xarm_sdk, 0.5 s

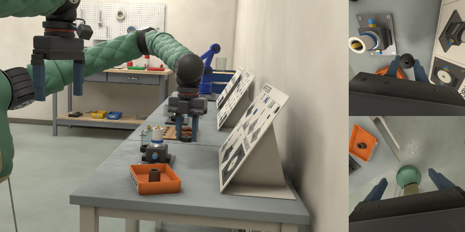R 540 -145 1061, 0 0 -100, -10 -100 0, 110. L 727 224 906, 1 0 -100, 100 -5 1, 37. Camera 1039 -846 1166, -31 93 -17, 95 32 5
right.set_servo_cartesian([540.5, -145.3, 1060.6, -180.0, -0.1, -5.7])
right.set_gripper_position(850)
left.set_servo_cartesian([727.4, 224.3, 906.4, 179.5, -0.1, 87.2])
left.set_gripper_position(284)

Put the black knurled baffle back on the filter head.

right.set_servo_cartesian([540.7, -145.1, 1060.6, -180.0, -0.1, -5.7])
left.set_servo_cartesian([647.2, 245.6, 958.2, 179.9, 0.1, 92.6])
left.set_gripper_position(207)
